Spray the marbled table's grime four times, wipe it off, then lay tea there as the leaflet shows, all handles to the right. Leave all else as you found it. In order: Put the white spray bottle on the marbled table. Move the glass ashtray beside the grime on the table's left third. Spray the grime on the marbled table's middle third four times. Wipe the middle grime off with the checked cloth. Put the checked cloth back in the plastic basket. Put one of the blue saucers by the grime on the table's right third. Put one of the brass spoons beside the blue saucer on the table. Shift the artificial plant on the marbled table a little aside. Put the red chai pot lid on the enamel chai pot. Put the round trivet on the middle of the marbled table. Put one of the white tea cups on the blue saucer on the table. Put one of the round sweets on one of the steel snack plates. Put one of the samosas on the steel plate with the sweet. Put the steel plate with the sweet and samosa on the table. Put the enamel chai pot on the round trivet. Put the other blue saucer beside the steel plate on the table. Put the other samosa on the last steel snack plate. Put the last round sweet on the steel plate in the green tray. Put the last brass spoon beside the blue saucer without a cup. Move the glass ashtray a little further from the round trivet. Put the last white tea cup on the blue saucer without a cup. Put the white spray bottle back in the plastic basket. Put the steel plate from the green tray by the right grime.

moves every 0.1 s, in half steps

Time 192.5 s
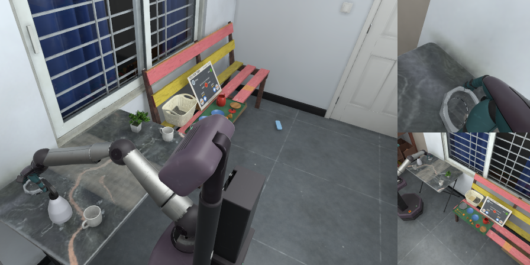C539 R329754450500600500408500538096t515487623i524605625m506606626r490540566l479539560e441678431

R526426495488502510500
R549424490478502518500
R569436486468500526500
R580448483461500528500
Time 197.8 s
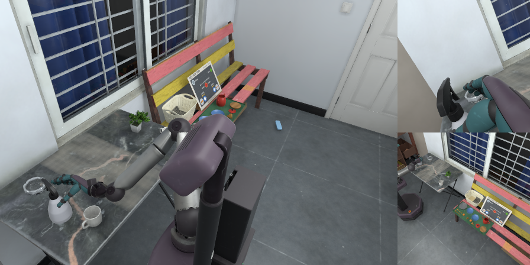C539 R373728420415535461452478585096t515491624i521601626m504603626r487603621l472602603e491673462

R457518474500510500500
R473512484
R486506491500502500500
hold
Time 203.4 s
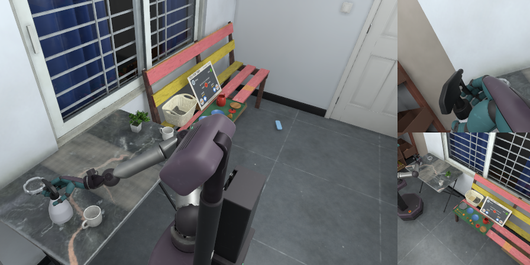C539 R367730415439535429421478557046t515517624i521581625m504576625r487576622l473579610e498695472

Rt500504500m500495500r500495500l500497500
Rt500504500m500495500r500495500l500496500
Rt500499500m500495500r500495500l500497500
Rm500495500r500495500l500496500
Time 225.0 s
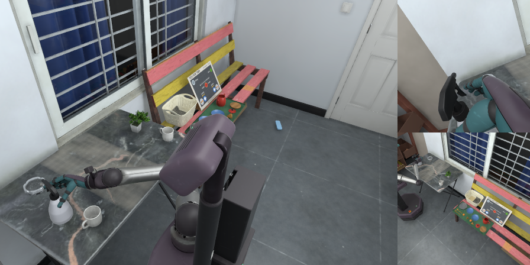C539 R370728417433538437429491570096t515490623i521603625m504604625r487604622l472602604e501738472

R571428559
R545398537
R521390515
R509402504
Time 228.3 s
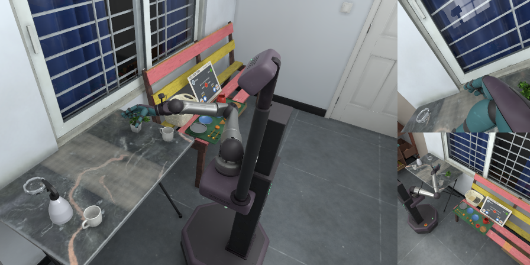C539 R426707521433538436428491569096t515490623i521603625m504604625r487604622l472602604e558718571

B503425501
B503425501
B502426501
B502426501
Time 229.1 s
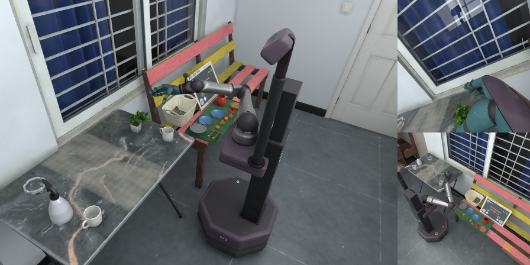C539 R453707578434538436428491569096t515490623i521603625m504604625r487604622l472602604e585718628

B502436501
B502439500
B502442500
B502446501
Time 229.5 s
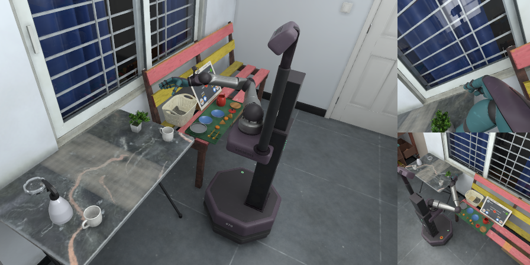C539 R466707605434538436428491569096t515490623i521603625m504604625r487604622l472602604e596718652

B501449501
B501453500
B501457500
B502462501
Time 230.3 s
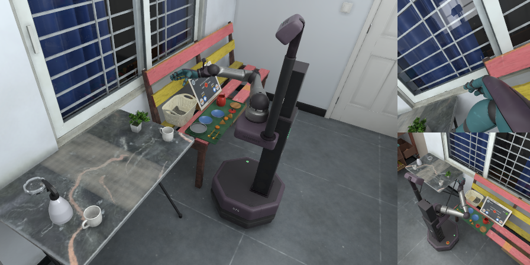C539 R479707633434538435428491569096t515490623i521603625m504604625r487604622l472602604e610718683

B501486500
B501491500
hold
hold
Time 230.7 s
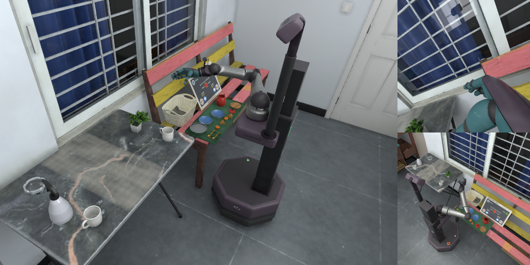C539 R481707636434538435428491569096t515490623i521603625m504604625r487604622l472602604e612718687

hold
hold
hold
R502512511501506494500t500506501i500496500m500494500r500495500l501496502
R503526523503512486500
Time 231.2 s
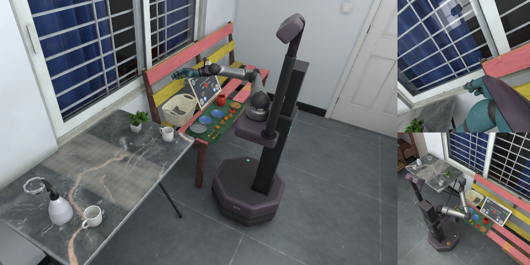C539 R480707636434539436428491569096t515491624i521602625m504603625r487603622l472602604e612718687

R504542538503522476500i500495500m500494501r500495500
R505554550504528470500i500497500m500496500r500496500l500498501
R506562557506532464500i500497500
R505568561506532462500t500499499
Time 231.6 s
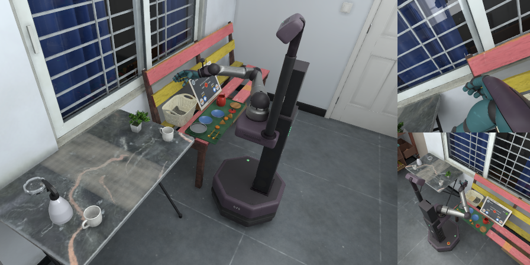C539 R481715644433549445437500578084t515497626i521596625m504596625r488597622l472598606e612714687

R505568562506532462500t499500500i500497500m500499500
R503570562506534462500t500501499i501500500m499500500
R503568562506534462500i500501500e472462498
R503568562506534462500t500501499
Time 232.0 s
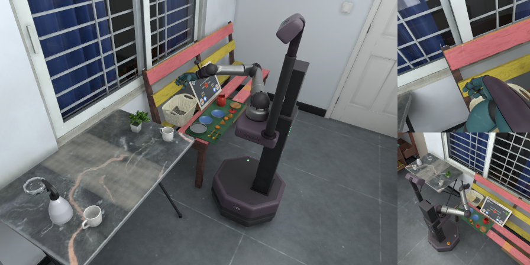C539 R481727654436564459453509588082t515498625i521595625m504595625r488596622l472597606e610706686

R503568562506534462500
R503568562508534463500
R503568562508534463500
R503568562506534462500e442474492
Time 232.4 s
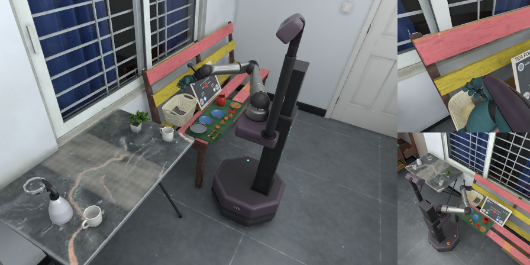C539 R482739665444578472472514595083t515498624i521596625m504596625r488596622l472597606e603701685

R503568562506534462500e437482490
R501570562506534462500e433488489
R500570564506534462500e431494489
R500568564506532462500
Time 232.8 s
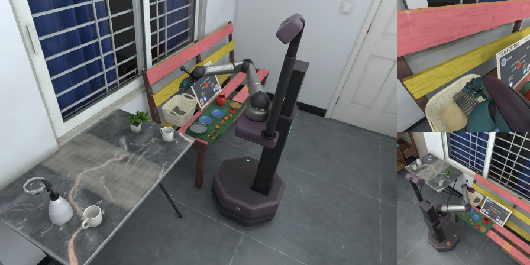C539 R482751675457589483493515599083t515498624i521596625m504596625r488596622l472597606e593699684

R500568564507532460500
R500570564507534460500
R498570563508534463500e414520479
R498570563508534463500
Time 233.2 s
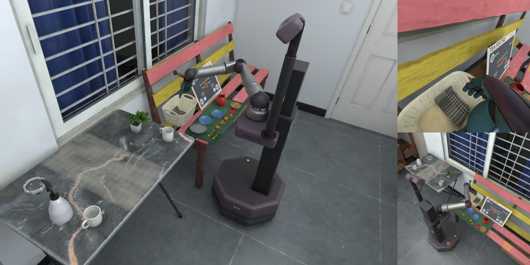C539 R483762686474596492513511598083t515498624i521596625m504596625r488596622l472597606e581699681

R500572564506532462500
R501568562506532464500
R501560553505528468500
R501546543506522475500
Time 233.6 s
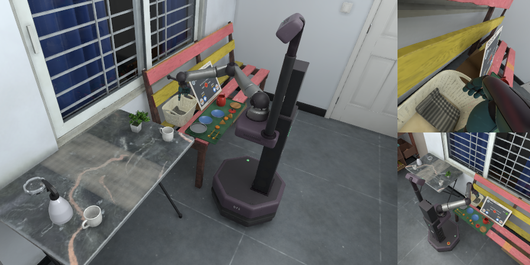C539 R483772695491600497530505595083t515498624i521596625m504596625r488596622l472597606e568704677

R500530527503514484500
hold
R501504504503504497500
R502500500
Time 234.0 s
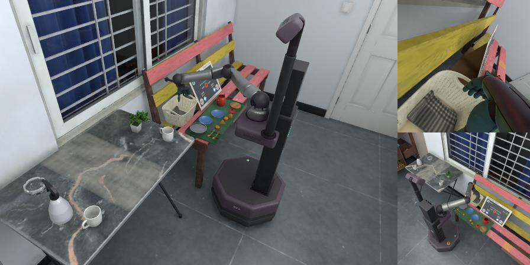C539 R484777699500600500537501593083t515498624i521596625m504596625r488596622l472597606e563706674

hold
hold
R498526498e496522499
R497556495e490540498
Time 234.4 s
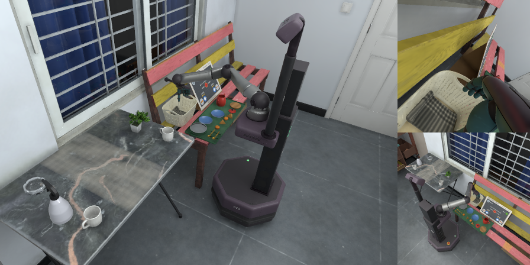C539 R484778699500600500538500593083t515498624i521596625m504596625r488596622l472597606e562707674

R495594495e483558494
R497620497e479568491
R498636498e480578487
R500640498e479580483
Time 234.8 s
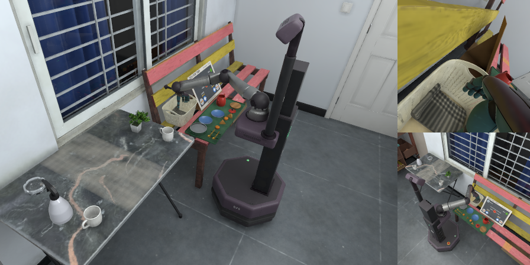C539 R483792699500600500538500593083t515498624i521596625m504596625r488596622l472597606e559717673

R502622498e481574484
R502602498
R502578498
R502558498
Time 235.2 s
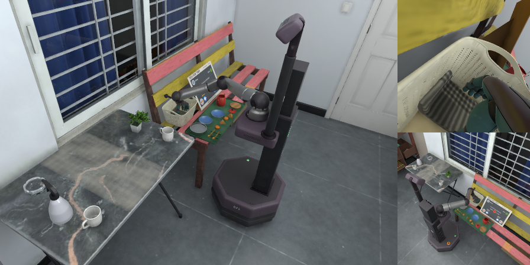C539 R483813699500600500538500593083t515498624i521596625m504596625r488596622l472597606e557727671

R502536500
hold
hold
hold
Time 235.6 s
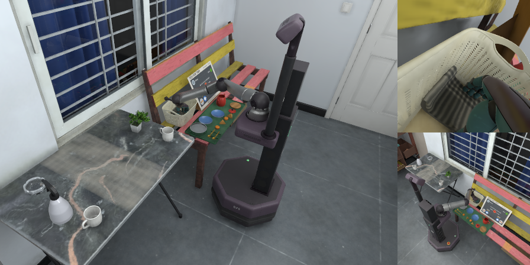C539 R483817699500600501538499593083t515498624i521597625m504595625r488596622l472597606e556729670

Ri501499500
Rm501501501
Rt500507500i500494500m501494501r500495500l500496502
Ri500494500
Ri500494500m500495500r500495500l500496502
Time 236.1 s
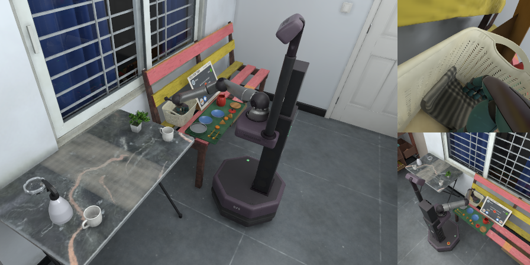C539 R483817699500600501538499593075t515503624i521593625m504593625r488593622l472595607e556729670

Rt500506500i500494500m500495500r500495500l500496502
R501502496498500502500t500506500i500494500m500495500r500495500l500495502
Rt500506500i500493500m500495500r500495500l500495501
Rt500505500i500494500m500495500r500495500l500495500
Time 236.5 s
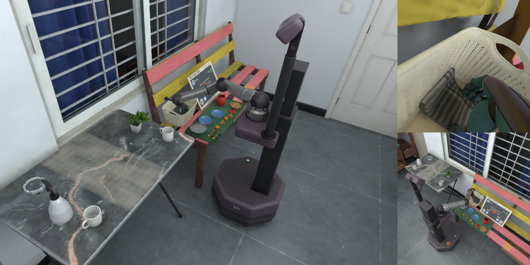C539 R483817699500600501538499593063t515509624i521587625m504588625r488587622l473589609e556729670

Rt500505500i500494500m500495500r500495500l500496500
Rt500504500i500494500m500495500r500495500l500496500
Rt500504500i500494500m500495500r500495500l500495500
Rt500504500m500496500r500495500l500495500
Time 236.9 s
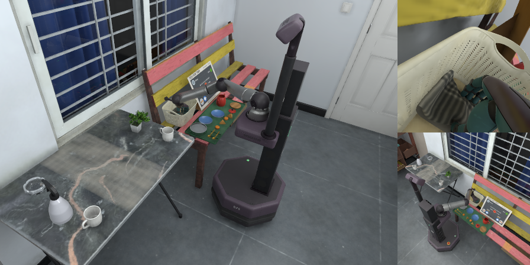C539 R483817699500600501538499593054t515513624i521581625m504583625r488582622l473584609e556729670

Rt500504500i500495500m500496500r500495500l500496500
Rt500504500i500495500m500496501r500495500l500495500
Rt500504500m500496501r500495500l500495500
Rt500504500i500496500m500496500r500495500l500495500
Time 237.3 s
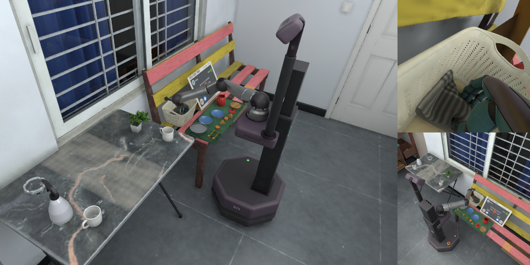C539 R483817699500600501538500593044t515518624i521576625m504578625r488575622l473577609e556729670

Ri500496500m500496500r500495500l500495500
Rt500504500i500496500m500496500r500495500l500495500
Ri500496500m500496500r500495500l500495500
Rt500499500i500496500m500496500r500495500l500495500
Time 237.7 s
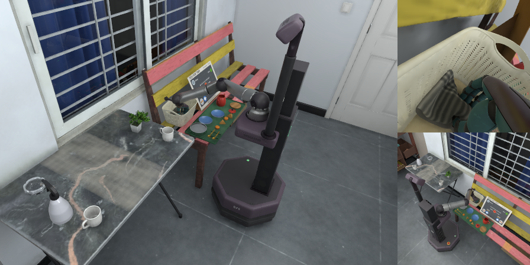C539 R483817699500600500538500593037t515521624i521573625m504573625r488569622l473571609e556729670

Ri500496500m500496501r500495500l500495500
Ri500496500m500496501r500495500l499495500
Ri500501500m500496500r500495500l499495500
Rm500496500r500495500l500495500
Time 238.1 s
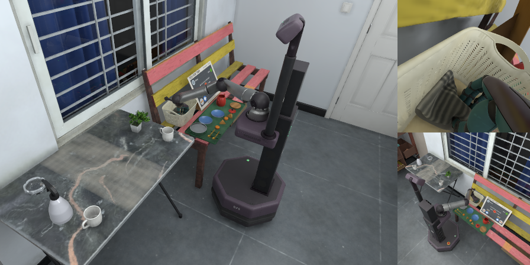C539 R483817699500600500538500593034t515519624i521569625m504568625r488563622l472565609e556729670

Rm500496500r500495500l500495500
Rm500496500r500495500l500495500
Rm500496500r500495500l500495500
Rm499496500r500495500l500495500
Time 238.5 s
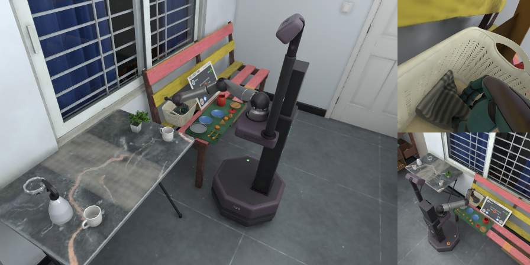C539 R483817699500600500538500593033t515519624i521571625m505564625r488557622l472558609e556729670

Rm499496500r500494500l500495500
Rm500496500r500494500l500495500
Rm500496500r500494500l500494500
Rm500496500r500495499l500495500
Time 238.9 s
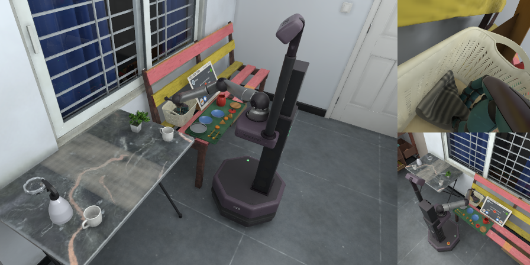C539 R483817699500600500538500593031t515519624i521571625m504560625r488550622l472552609e556729670

hold
Rm500496501
hold
Rm500496500
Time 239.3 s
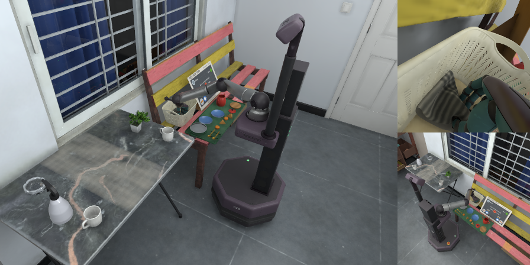C539 R483817699500600500538500593029t515519624i521571625m504556625r488547621l472549609e556729670

Rm500496500
Rm500496500
hold
Rm500496501
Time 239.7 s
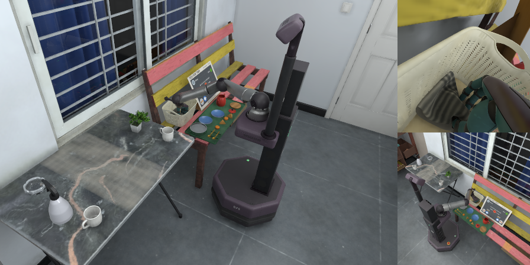C539 R483817699500600500538500593027t515519624i521571625m504550624r488547621l472549609e556729670

hold
Rt501511499i500498500m500501500r500509500l500505500
Rt502526495i500490498m500498498l500509500
Rt503538488i499483496m501494496l500508500
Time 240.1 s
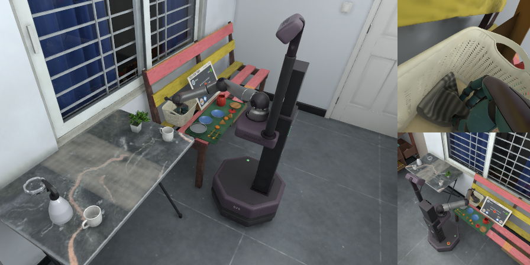C539 R483817699500600500538500593017t516526624i521569625m504549624r488553621l472553609e556729670

Rt503536486i499482495m501491496r500501501l500503500
R502496498t502530487i499486496m501488495r500497501l500498500
R501474494
R499444487t501529487i500488496m500486494r500496500l500497500e508474510
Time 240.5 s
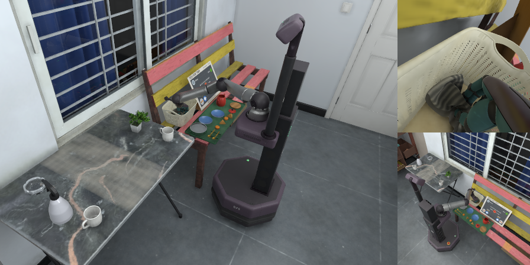C539 R483816698500600500538500593004t520536623i520559623m507551626r488553622l472555609e556729670

R496406479t500530486i500487496m498485493l500497500
R496374472r500497499l500497500
R497356469t500530485i499486495l500497500e512422513
R497350467t500530485i499485494r500497500l500497500e514422509
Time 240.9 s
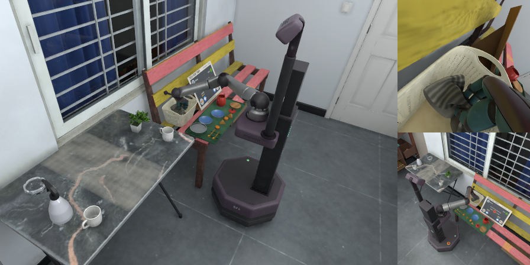C539 R482800695500600500538500593003t519537623i521560624m503551627r488550621l472552609e558719672

R498348473502490500500
R499350477504480501500i500484494
R495352478508466502500t501530485e527408506
R485356474510458502500e530414502
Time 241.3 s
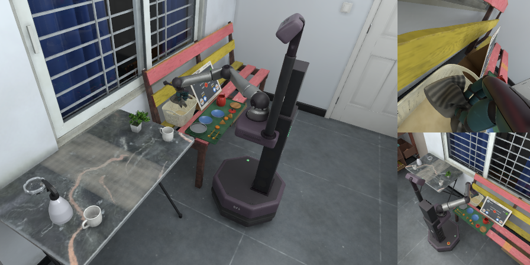C539 R481776691499600502530498596003t519537623i520560624m503551627r488547622l473549609e562705674

R475364464512452501500e525424497
R463370453512450501500e513428488
R455376445512450501500t500530485e504434482
R448378439512450503500e497436477
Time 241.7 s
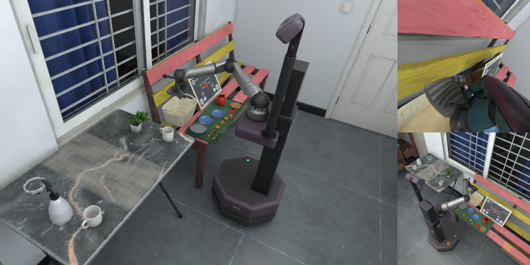C539 R477758686497600507507493600002t520538623i520560624m503551627r488547622l473549609e565693673

R443380434512448503500e495440474
R440382429512448503500e493446474
R438384427512448503500e490452471
R436384427511450505500e488456471
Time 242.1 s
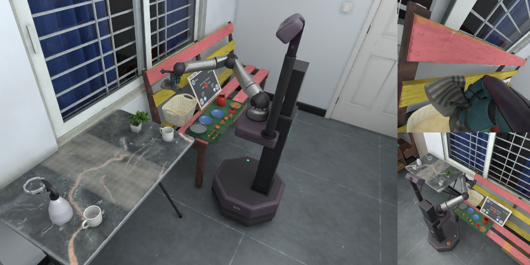C539 R466737675493599513476486596002t521539622i520560624m503551627r488547622l473549609e564684669

R436384427511450505500e486458468
R436384427512448503500e484462468
R439384425512448503500e484466468
R440388428512450503500t498529485i500483493e482470469
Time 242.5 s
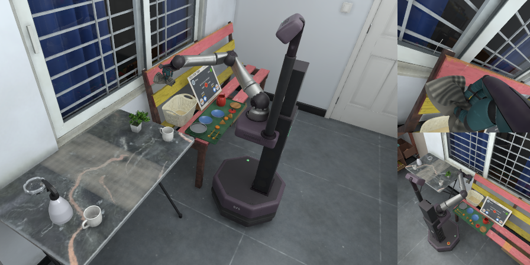C539 R456719663488598517451480585001t522539622i520560625m503550627r488547622l473549609e561678663

R448402437509456504500e484474472
R458420450507464504500e485482476
R474448470505476503500e491490486
hold
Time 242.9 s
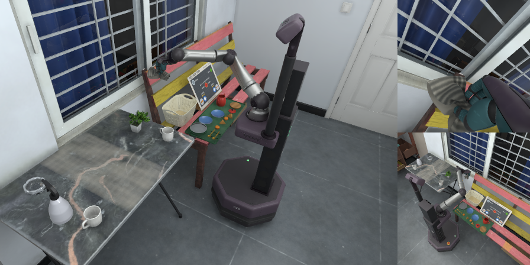C539 R448706655483597518434475571000t523540622i519561625m503550627r488547622l473549609e559674659

hold
R500496498
hold
hold
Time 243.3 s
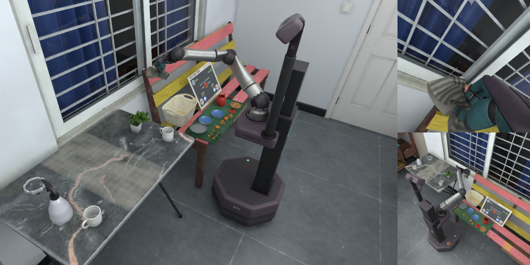C539 R447704654482597518433474570000t523540622i519561625m503550627r488547622l473549609e559674659

hold
hold
hold
hold
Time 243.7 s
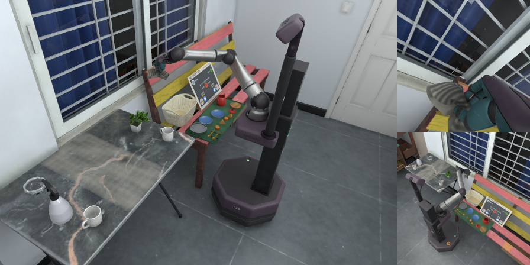C539 R447704654482597518433474570000t523540622i519561625m503550627r488547622l473549609e559674659

hold
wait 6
B500502500
B500506500
B501511500
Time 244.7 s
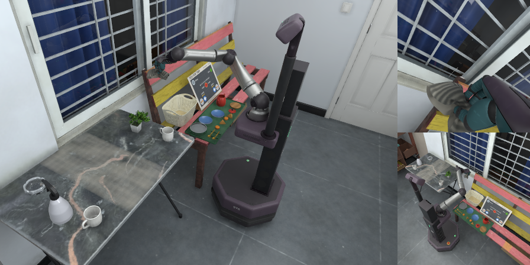C539 R447704653482597518433474570000t523540622i519561625m503550627r488547622l473549609e559674658

B502518500
B502524500
B502529499
B503534499
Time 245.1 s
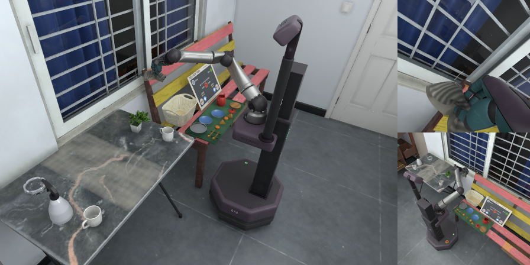C539 R442704645482597518433474570000t523540622i519561625m503550627r488547622l473549609e554674650

B504539500
B504544500
B504549499
B504554499
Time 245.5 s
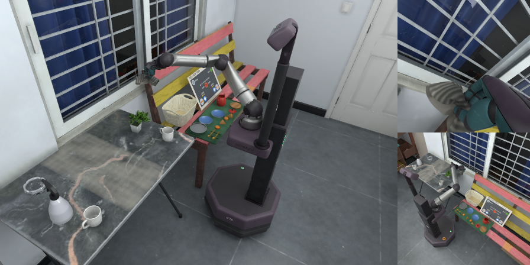C539 R432704630482597518433474570000t523540622i519561625m503550627r488547622l473549609e544674634

B505557500
B505561500
B505564499
B505567499
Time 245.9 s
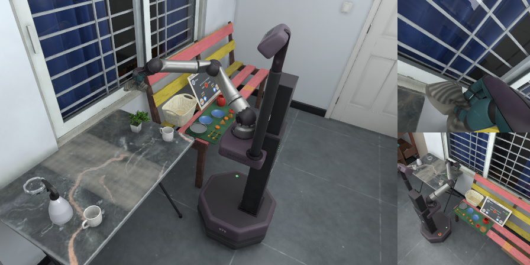C539 R418704608482597518433474570000t523540622i519561625m503550627r488547622l473549609e530674612

B506569499
B506571499
B506572499
B506573499
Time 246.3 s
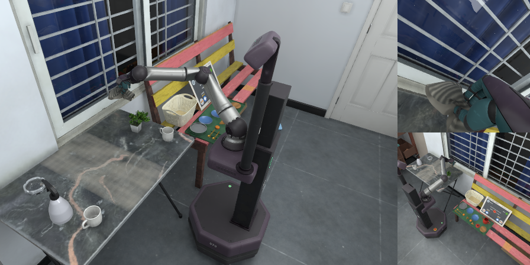C539 R404704585482597518433474570000t523540622i519561625m503550627r488547622l473549609e514674586

B506574499
B506574499
B506574499
B506573499
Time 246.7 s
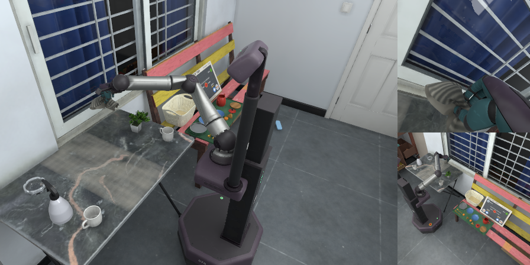C539 R385704555482597518434474570000t523540622i519561625m503550627r488547622l473549609e497674559

B506571499
B506569500
B506567500
B505565499
